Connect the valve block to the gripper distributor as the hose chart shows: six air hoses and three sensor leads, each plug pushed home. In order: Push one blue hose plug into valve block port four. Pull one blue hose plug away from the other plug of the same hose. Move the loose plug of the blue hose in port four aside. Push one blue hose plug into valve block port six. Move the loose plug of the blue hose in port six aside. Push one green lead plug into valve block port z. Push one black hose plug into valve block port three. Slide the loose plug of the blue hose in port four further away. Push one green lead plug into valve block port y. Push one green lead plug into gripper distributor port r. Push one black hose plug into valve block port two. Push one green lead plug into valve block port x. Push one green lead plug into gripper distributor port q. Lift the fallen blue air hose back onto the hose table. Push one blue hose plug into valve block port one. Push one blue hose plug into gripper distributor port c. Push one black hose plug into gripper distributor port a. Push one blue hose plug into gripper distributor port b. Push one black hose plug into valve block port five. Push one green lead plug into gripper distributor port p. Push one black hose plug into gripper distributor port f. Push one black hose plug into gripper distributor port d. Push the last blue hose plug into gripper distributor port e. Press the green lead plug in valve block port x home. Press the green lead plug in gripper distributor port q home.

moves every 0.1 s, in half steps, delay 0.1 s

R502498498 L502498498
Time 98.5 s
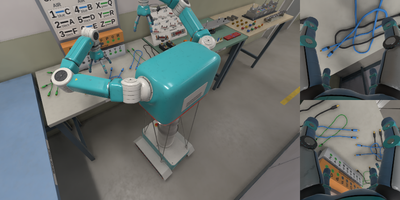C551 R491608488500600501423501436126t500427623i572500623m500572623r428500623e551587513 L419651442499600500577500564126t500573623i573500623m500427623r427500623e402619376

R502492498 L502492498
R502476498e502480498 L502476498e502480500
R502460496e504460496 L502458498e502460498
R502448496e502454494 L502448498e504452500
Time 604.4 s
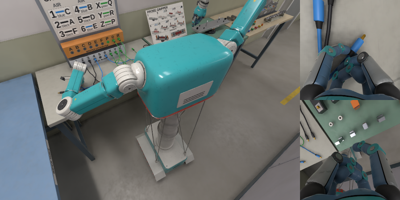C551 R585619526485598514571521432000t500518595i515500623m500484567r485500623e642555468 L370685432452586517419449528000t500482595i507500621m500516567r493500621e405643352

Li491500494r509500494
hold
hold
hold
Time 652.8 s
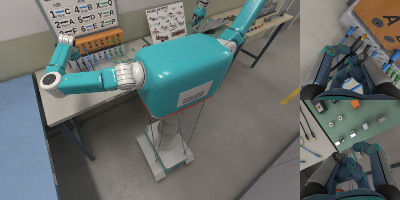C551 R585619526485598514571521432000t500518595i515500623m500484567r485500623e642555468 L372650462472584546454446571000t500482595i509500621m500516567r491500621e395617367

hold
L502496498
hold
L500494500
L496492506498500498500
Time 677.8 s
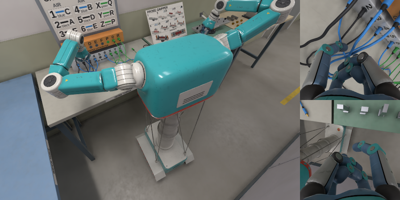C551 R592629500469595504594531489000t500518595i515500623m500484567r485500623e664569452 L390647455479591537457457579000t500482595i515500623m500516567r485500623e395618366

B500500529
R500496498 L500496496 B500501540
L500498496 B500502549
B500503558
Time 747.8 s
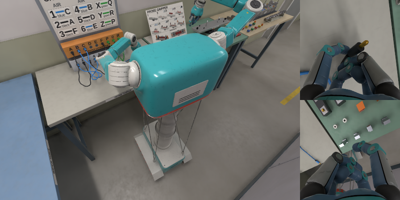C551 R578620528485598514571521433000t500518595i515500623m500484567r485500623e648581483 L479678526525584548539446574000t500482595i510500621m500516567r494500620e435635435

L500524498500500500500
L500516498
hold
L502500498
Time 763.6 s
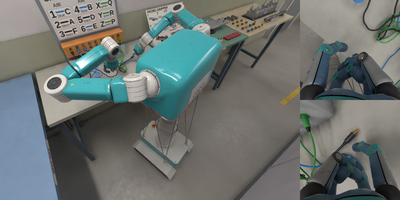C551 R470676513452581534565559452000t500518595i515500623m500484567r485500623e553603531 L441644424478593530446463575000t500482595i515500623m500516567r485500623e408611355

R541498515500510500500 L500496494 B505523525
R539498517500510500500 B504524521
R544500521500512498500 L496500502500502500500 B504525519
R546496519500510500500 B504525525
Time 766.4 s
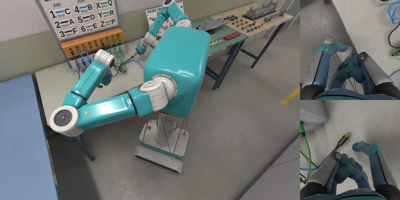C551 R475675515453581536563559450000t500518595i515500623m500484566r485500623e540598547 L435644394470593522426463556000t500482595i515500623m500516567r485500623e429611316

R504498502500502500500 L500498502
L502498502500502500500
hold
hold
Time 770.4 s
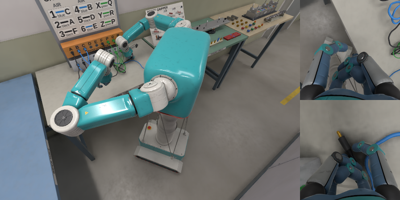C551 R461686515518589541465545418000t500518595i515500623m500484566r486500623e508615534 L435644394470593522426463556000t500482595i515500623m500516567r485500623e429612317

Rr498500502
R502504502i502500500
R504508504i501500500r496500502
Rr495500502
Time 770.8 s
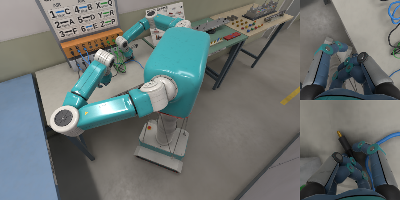C551 R460686515518589541464545418000t500518595i516500623m500484567r487500623e508615534 L435644394470593522426463556000t500482595i515500623m500516567r485500623e429612317

Ri499500501r493500503
R504508504500502498500r492500503
Ri499500501r491500503
R504508504r490500504
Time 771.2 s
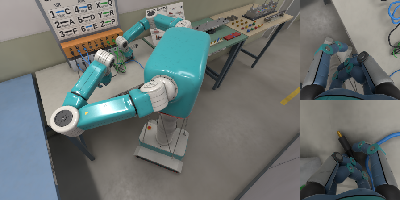C551 R461686515518589541464545418000t500518595i515500623m500484567r486500623e508615534 L435644394470593522426463556000t500482595i515500623m500516567r485500623e429612317

Ri493500500r506500501
Ri489500496r511500497
Rr510500497
Ri497500499r503500499
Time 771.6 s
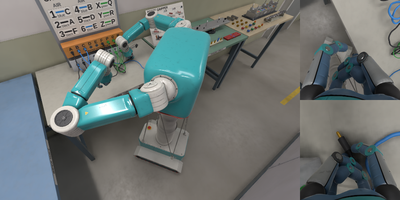C551 R460686515518589541464545418000t500518595i509500622m500484567r491500622e508615534 L435644394470593522426463556000t500482595i515500623m500516567r485500623e429612317

Rr499501501
Rr497501502
Ri499500500r496501502
Ri500500501r495501503
Ri501500501r494501503
Rr493502503
Ri503500502r492502504
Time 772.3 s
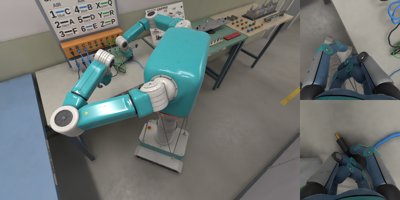C551 R461686515518589541464545418000t500518595i508500622m500484566r490500622e508615534 L435644394470593522426463556000t500482595i515500623m500516567r485500623e429612317

Ri504500502r491502504
Ri505500503r490502505
Ri488500494r510500497
Ri485500491r515500491
Rr514500491
Ri487500491r512500492
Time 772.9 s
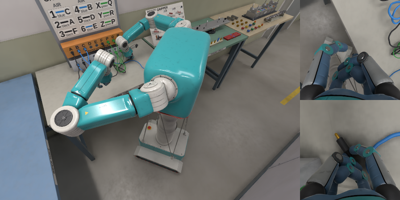C551 R460686515518589541464545418000t500518595i507500622m500484567r490500622e508615534 L435644394470593522426463556000t500482595i515500623m500516567r485500623e429612317

Ri488500492
Ri488500493
Rr512500494
hold
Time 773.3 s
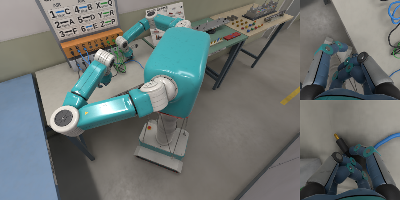C551 R461686515518589541464545418000t500518595i507500621m500484567r490500621e508615534 L435644394470593522426463556000t500482595i515500623m500516567r485500623e429612317

L502498500
hold
hold
R504496500
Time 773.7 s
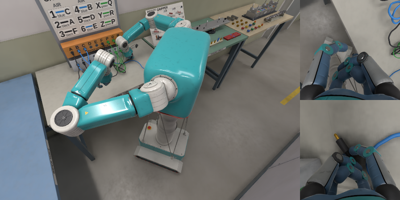C551 R461686515518589541464545418000t500518595i507500621m500484567r490500621e508615534 L435644394470593522426463556000t500482595i515500623m500516567r485500623e429612317

R504486502
R508464505506496498500
R513444509512492495500
R515432513517490493500r513500493e498454502
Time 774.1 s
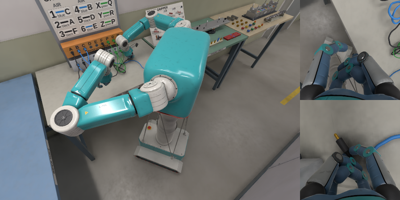C551 R461683516519588543465547419000t500518595i507500622m500484567r490500621e508613534 L435644394470593522426463556000t500482595i515500623m500516566r485500623e429612317

R513426511519486492500r513500492e492442497
R506422504523484492500e481430487
R502424498525482490500r514500492e474428478
R495422492525482492500e469426468
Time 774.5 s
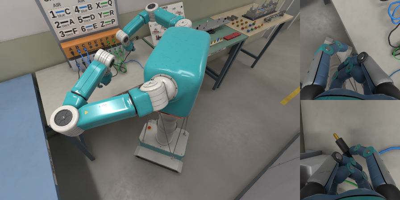C551 R463665518517578560478562425000t500518595i507500622m500484567r490500621e505597532 L435644394470593522426463556000t500482595i515500623m500516567r485500623e429611316

R491424489526482494500e469422460
R483430483526480494500e466426450
R470432476524478494500e465428443
R459444469520478496500e463436435
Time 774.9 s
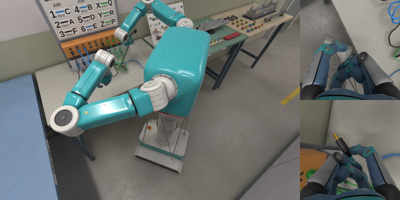C551 R460649516511564576492577436000t500518595i507500622m500484567r491500621e498580522 L435644394470593522426463556000t500482595i515500623m500516567r485500623e429611317

R453454464516480499500e465444431
R447464460512480501500e466452426
R443470458510478501500e470460426
R441476458506476502500e475476440
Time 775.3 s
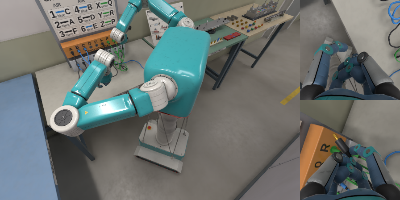C551 R450641509500555583501583445000t500518595i507500622m500484567r491500621e492571510 L435644394470593522426463556000t500482595i515500623m500516567r485500623e429611316

R441484458504476502500
R441492458502476500500
R440498456498474500500
R438500457496474500500
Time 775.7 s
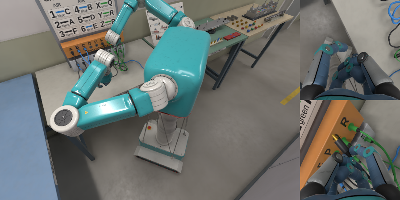C551 R435638499483552584511585449000t500518595i507500622m500484567r491500621e486569498 L435644394470593522426463556000t500482595i515500623m500516567r485500623e429611316

R441500458494476500500
R440502456492476499500
R440504454488476497500
R442506454485476493500
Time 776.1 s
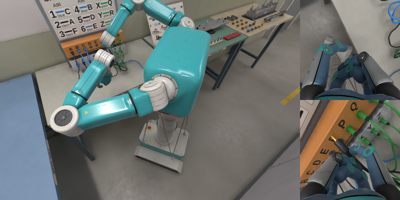C551 R423639490470556578520583448000t500518595i507500622m500484567r491500621e484572494 L435644394470593522426463556000t500482595i515500623m500516566r485500623e429611316

R444510456481478491500
R445518460475482488500
R447526468469486484500
R457534483467492483500
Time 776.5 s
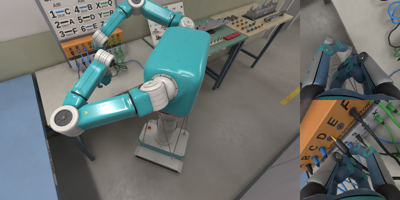C551 R408643479464571561537571440000t500518595i507500622m500484566r491500621e480579490 L435644394470593522426463556000t500482595i515500623m500516567r485500623e429611316

R466536499469496484500
R477528510479498490500
R487514513
R497502508
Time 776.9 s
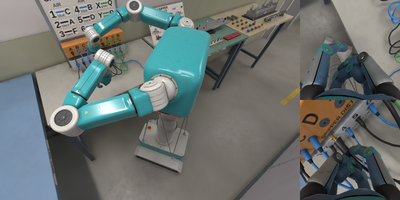C551 R402650479471584546545554429000t500518595i507500622m500484567r491500621e478586490 L435644394470593522426463556000t500482595i515500623m500516567r485500623e429611316

R502498502
hold
hold
hold
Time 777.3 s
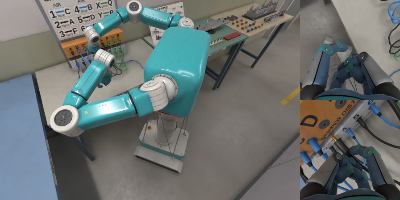C551 R401651480471584546545554429000t500518595i507500622m500484567r491500621e478587491 L435644394470593522426463556000t500482595i515500623m500516567r485500623e429611316

R502496500
R502496502
R500496504
R498496506
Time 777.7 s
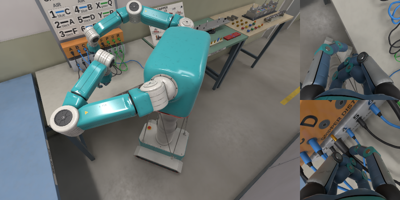C551 R401651480471584546545554429000t500518595i507500622m500484567r491500621e478587491 L435644394470593522426463556000t500482595i515500623m500516567r485500623e429611316

R497496512
R495496514
R497496510
R498496506
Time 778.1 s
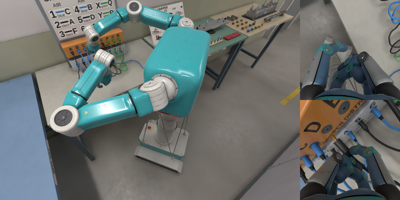C551 R400651482471584546545554429000t500518595i507500622m500484567r491500621e478587491 L435644394470593522426463556000t500482595i515500623m500516566r485500623e429611316

hold
hold
hold
hold
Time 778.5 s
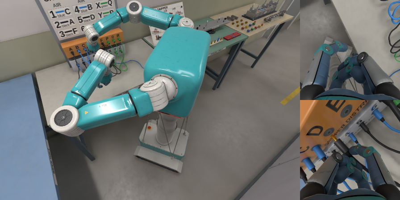C551 R400651483471584546545554429000t500518595i507500622m500484567r491500621e478587491 L435644394470593522426463556000t500482595i515500623m500516567r485500623e429611316

R500498502500498502500
R496498504
R497498508
R496496506
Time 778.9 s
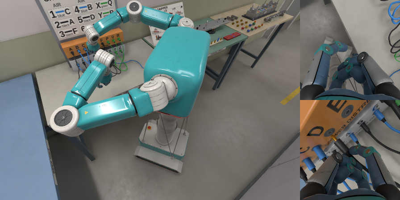C551 R399651484470584546546554430000t500518595i507500622m500484567r491500621e478588492 L435644394470593522426463556000t500482595i515500623m500516567r485500623e429611316

R498492506
R500488502
R500486502
R500486502
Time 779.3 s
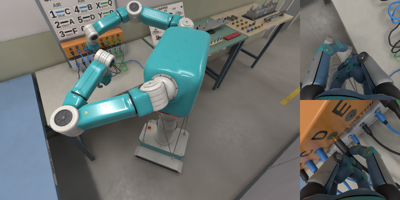C551 R398650485470584545546554430000t500518595i507500622m500484567r491500621e478588492 L435644394470593522426463556000t500482595i515500623m500516567r485500623e429611316

R498488502
R498490504
hold
hold
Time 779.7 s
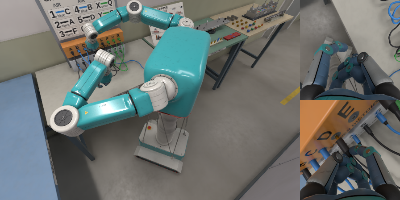C551 R398648485470584545546554430000t500518595i507500622m500484567r491500621e478587492 L435644394470593522426463556000t500482595i515500623m500516567r485500623e429611316

hold
R497498508
R493498515
R493498519
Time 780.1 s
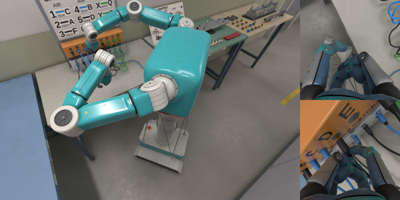C551 R398648486470584545546554430000t500518595i507500622m500484567r491500621e478587492 L435644394470593522426463556000t500482595i515500623m500516566r485500623e429611316

R493496519
R492496521
R490496523
R492496523
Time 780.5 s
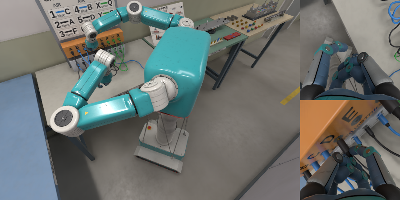C551 R397648487470584545546554429000t500518595i507500622m500484567r491500621e478588491 L435644394470593522426463556000t500482595i515500623m500516567r485500623e429611316

hold
R499496510
R502496504
R504496500
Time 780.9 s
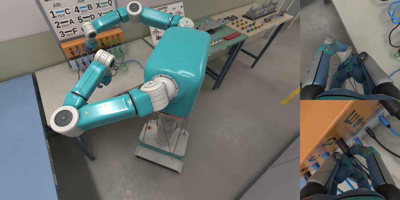C551 R396648488470584545546554429000t500518595i507500622m500484566r491500621e478588492 L435644394470593522426463556000t500482595i515500623m500516567r485500623e429611316

R506496498
R506496496
hold
hold
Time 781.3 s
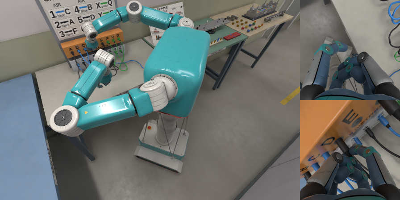C551 R397648487470584546546555430000t500518595i507500622m500484567r491500621e478588492 L435644394470593522426463556000t500482595i515500623m500516567r485500623e429611316

Ri503500499r499500498
Ri507500500r493500500
Ri507500500
Ri507500499r493500499
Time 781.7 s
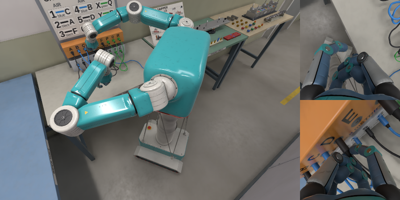C551 R397648487470584546546554430000t500518595i509500621m500484567r489500621e478588492 L435644394470593522426463556000t500482595i515500623m500516567r485500623e429611316

Ri505500501r496500501
Ri502500502r500500502
Rr502500502
Ri499500501
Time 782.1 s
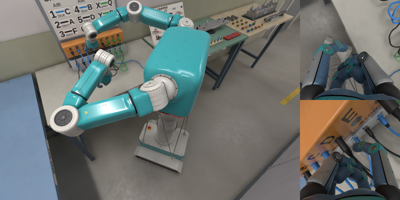C551 R397648487470584546546554430000t500518595i516500623m500484566r483500622e478587492 L435644394470593522426463556000t500482595i515500623m500516566r485500623e429611316

hold
hold
R502496500
hold
L500496496
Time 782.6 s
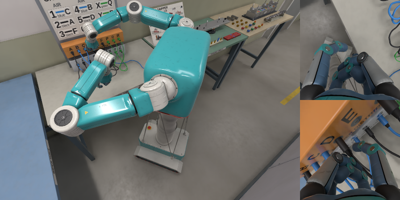C551 R397648487470584546546554430000t500518595i515500623m500484567r485500623e478587492 L435644394470593522426463556000t500482595i515500623m500516567r485500623e429611316

R506486494 L490486481500500498500
R511474487500498500500 L479476462498502496500
R527458480500486500500 L465464437496502494500
R544448477498474500500 L454454419496502494500
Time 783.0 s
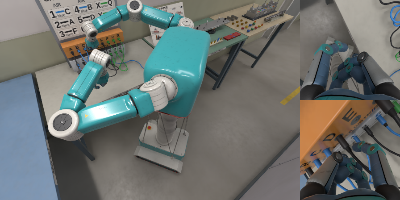C551 R400644485468584544549554432000t500518595i515500623m500484566r485500623e480583494 L430640386473594520426466558000t500482595i515500623m500516566r485500623e433607307

R557454482498458500500 L447446410495504492500
R563468489500446500500 L447444406493504492500
R566482495500442500500 L445446406493504492500
R566490495498442498500r500500501 L445448406493504492500
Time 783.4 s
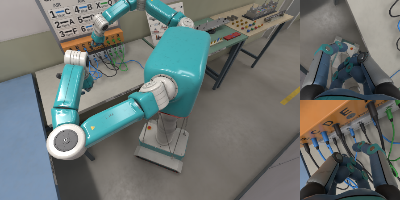C551 R410637482456584532567554450000t500518595i515500623m500484567r485500623e488574506 L420630368478596517425472561000t500482595i515500623m500516567r485500623e441601293

R566496493498442498500 L447448406494504494500
R566502493500442500500 L455454409496502494500
R564510495500442500500 L470470426496502496500
R562514495500442498500 L484486449
